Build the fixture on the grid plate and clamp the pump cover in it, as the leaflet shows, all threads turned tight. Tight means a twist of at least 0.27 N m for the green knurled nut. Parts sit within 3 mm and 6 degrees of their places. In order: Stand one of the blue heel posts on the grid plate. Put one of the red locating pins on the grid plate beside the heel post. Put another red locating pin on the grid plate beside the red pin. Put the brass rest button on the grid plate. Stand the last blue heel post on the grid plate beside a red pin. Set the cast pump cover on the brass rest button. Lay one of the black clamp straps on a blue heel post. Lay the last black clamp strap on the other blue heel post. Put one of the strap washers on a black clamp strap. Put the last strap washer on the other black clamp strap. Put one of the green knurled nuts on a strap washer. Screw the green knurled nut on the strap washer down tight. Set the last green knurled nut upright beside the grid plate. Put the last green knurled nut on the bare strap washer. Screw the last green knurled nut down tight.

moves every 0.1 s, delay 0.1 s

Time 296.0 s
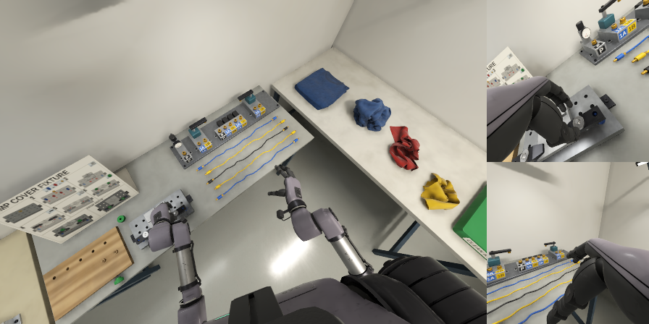C568 R534670294453575545533467589096t515488623i526605624m505606625r484606622l460602603e600635185 L414702264499600503563503422041t515481624i523425626m505425625r489460566l473463560e466651171

L449500494499485500500m500498500
L446507493499484500500i500499500
L447507493500484500500
L447507493500484500500
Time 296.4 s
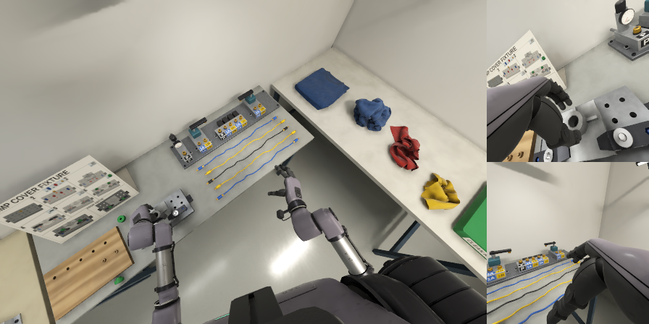C568 R534670294452575545533467589096t515488623i526605624m505606625r484606622l460602603e601635186 L393701261499600502578502437050t515486624i523421626m505421625r489460566l473463560e446651170

L445507493499484500500
L445507494499484500500
L448507494499484500500
L447507493500484500500
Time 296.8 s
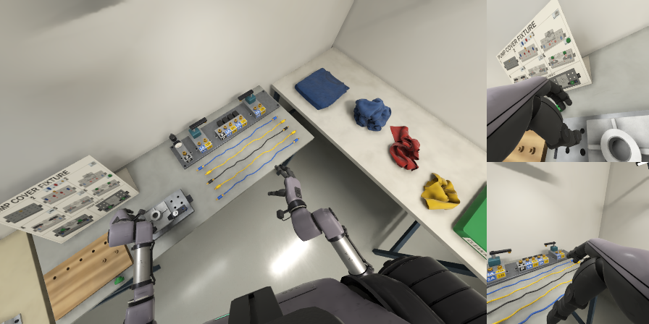C568 R534670294452575545533467589096t515488623i526605624m505606625r484606622l460602603e601635186 L370704259499600501590501457050t515486624i523421626m505421625r489460566l473463560e428647174

L447508493500484500500
L451513494499485500500
L459517495499488500500
L476522497500493501500
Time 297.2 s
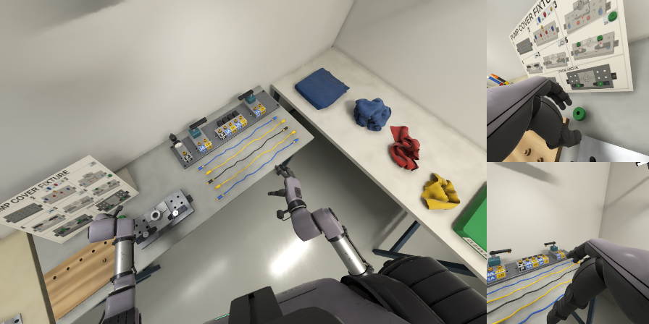C569 R534667294452575545532467589096t515488623i526605624m505606625r484606622l460602603e602633186 L348705254500600501598500481050t515486624i523421626m505421625r489460566l473463560e418641182

L490524499500497501500
L500516500
L502506501
hold
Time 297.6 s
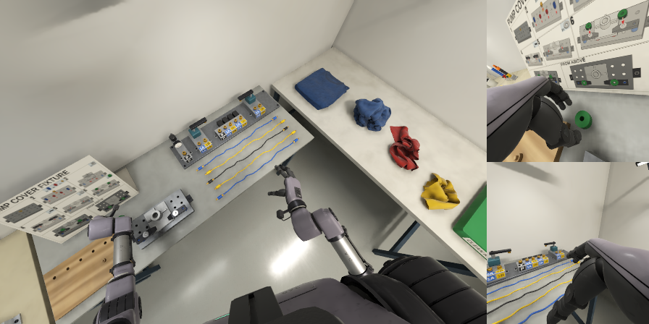C568 R534670294453575545533467589096t515488623i526605624m505606625r484606622l460602603e600635185 L341716255500600500599500486050t515486624i523421626m505421625r489460566l473463560e416644191

hold
hold
hold
hold
L501509504
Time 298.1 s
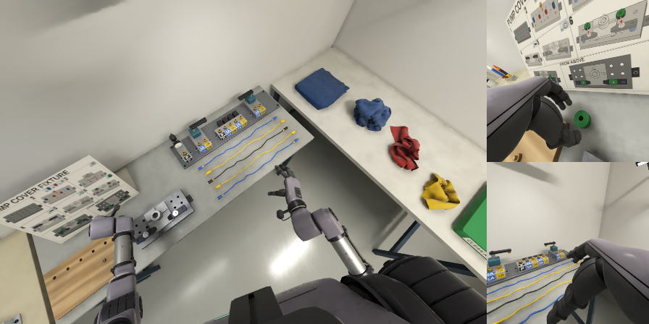C568 R534670294453575545533467589096t515488623i526605624m505606625r484606622l460602603e600635185 L341716255500600500599500486050t515486624i523421626m505421625r489460566l473463560e416644191

L502518507t500498500i500502500m500502500
L502520508t500495500i500505500m500505500
L501517506
L501510503t500496500i499506500m500505500
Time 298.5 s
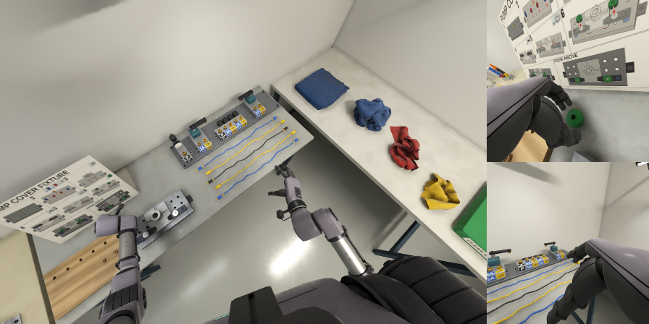C568 R534670294453575545533467589096t515488623i526605624m505606625r484606622l460602603e600635185 L341722257500600500599500486047t515484624i523422626m505423625r489460566l473463560e418644197

Lt500496500i499506500m500505500
Li499506500m500505500
Lt500497500i499506499m500505500
Lt500497500i500501499m500505500
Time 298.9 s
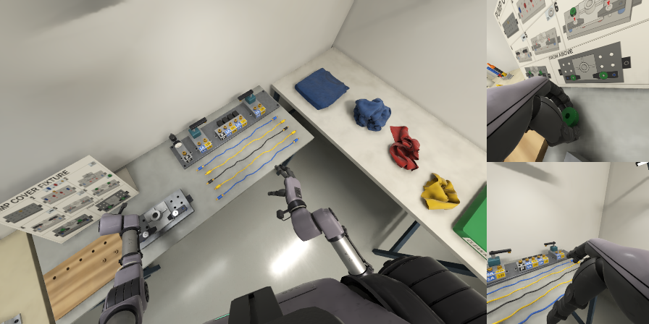C568 R534670294453575545533467589096t515488623i526605624m505606625r484606622l460602603e600635185 L342725258500600500599500486035t515479624i523429626m505429625r489460566l473463560e418644200

Lt500497500i500499500m500505500
Lt500499500i500501500m500501500
Lt500491498i500505499m500504498r500500499l500500499
Lt501482496i499510498m500507497r500500497l500500497
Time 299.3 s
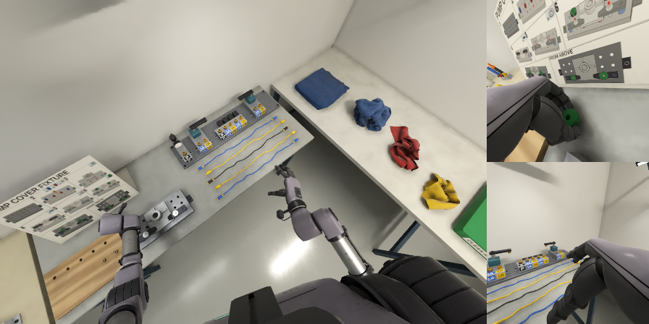C568 R534670294453575545533467589096t515488623i526605624m505606625r484606622l460602603e600635185 L342725258500600500599500486032t515479624i522431625m505432626r489460566l473463560e418644200

Lt502477494i499511497m500510496
L500498500t502479494m500510496r500500497
L501489499499499500500t502482496i499510498r500500497l500500498
L506479497t501486497i499508498m500509497l500500498
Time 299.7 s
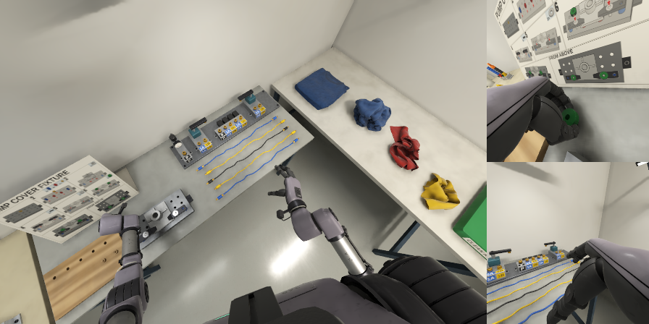C568 R534670294453575545533467589096t515488623i526605624m505606625r484606622l460602603e600635185 L342724258500600500599500486028t515476624i522433625m505432625r489460563l473463557e418644200

L521475491500496500500r500500497l500500498
L537476484500493500500t502484496i499508498r500499497l500500498
L546478481500492500500t502481495i499509498m500510497l500499498
L546479481500492500500t502478494i499510497m500511496r500499497l500499498
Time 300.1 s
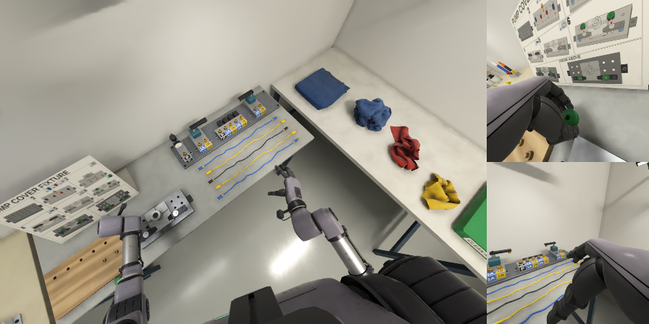C569 R534667294452575545532467589096t515488623i526605624m505606625r484606622l460602603e602633186 L351712253499600500600501493029t515477624i522434625m505433625r489460559l473463554e423644186

L547479481500492499500i499511497l500499498
L546480481500492499500r500499498
L546479481500492499500t503478494l500499499
L543482482500492500500
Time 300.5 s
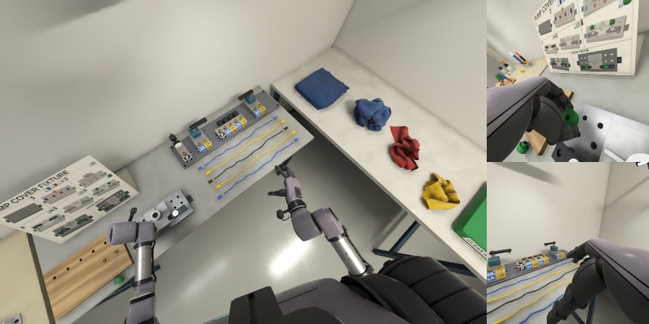C568 R534670294453575545533467589096t515488623i526605624m505606625r484606622l460602603e600635186 L370706246499600500600501504028t515477624i522434625m505433625r488458556l473461552e432648173

L533493486500494500500
L519506492
L507507498
hold
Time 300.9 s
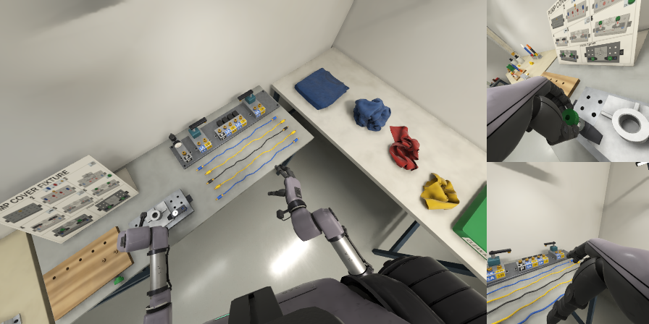C569 R532669294452575545532467589096t515488623i526605624m505606625r484606622l460602603e598635186 L381702240499600501599501512028t515477624i522434625m505433625r488458556l472461551e441649168

L500500500
hold
hold
hold
hold
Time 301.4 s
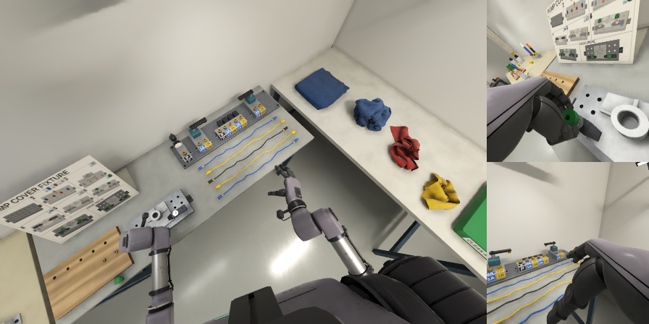C568 R534670294453575545533467589096t515488623i526605624m505606625r484606622l460602603e600635185 L384703240499600500599501512028t515477624i522434625m505433625r488458556l472461551e444650168

L500500500500499500500
hold
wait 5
L499500501
L499501502
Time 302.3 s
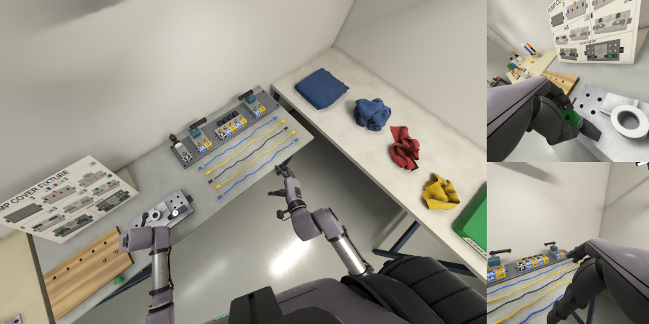C568 R534670294453575545533467589096t515488623i526605624m505606625r484606622l460602603e600635185 L384703240499600500599501513028t515477624i522434625m505433625r488458556l472461551e444650168

L499502502
L499504501
L499503500
L500502500500503500500
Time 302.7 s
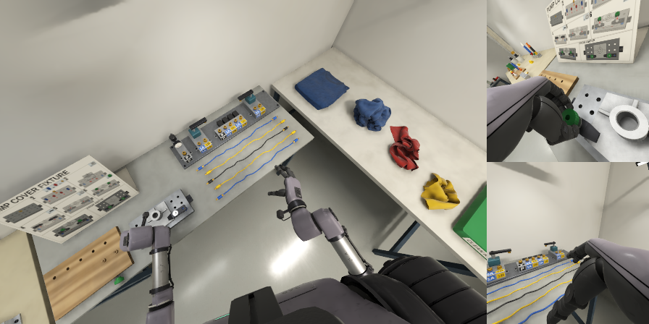C568 R534670294453575545533467589096t515488623i526605624m505606625r484606622l460602603e600635185 L384705240499600500599501513028t515477624i522434625m505433625r488458556l472461551e444650169

L501501500500520500500
L501501500500537500500
L501500499500545500500
L501500500500547500500
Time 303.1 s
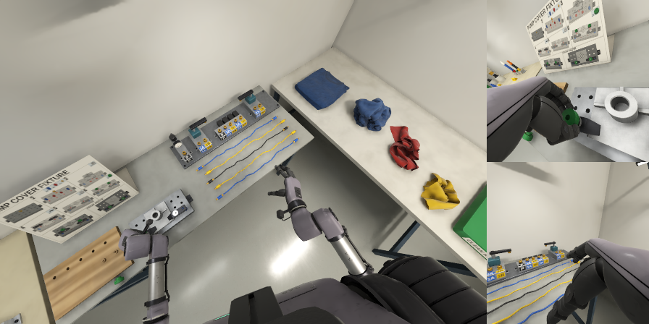C568 R534670294452575545533467589096t515488623i526605624m505606625r484606622l460602603e600635186 L384705240499600500597501476028t516476624i522434625m505433625r488458556l472461551e442647162

L501500499500547500500
L501500499500544500500t501483496i499508498m500508497r500499500l500499499
L500500499500528500500t500494499i500503499m500503499r500499500l500499500
Lt500501500i500499500m500499500r500501500l500501500
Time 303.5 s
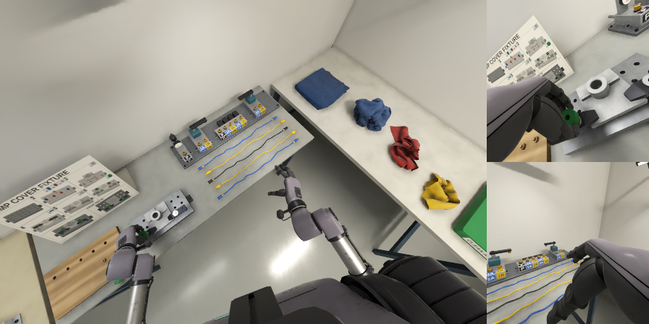C568 R534670294452575545533467589096t515488623i526605624m505606625r484606622l460602603e601635186 L385705240499600500563501423028t516477624i522433625m505433625r488457556l472460551e428637148

L500500500r500501500l500501501
Lt499500500i500499500m500499500
Lt499500500m500499500
Lt500502500i500497500m500497500
Lt500506500i501492500m500492500r500501503l500501502
Lt499511500i501489500m500490500r500501505l500501504
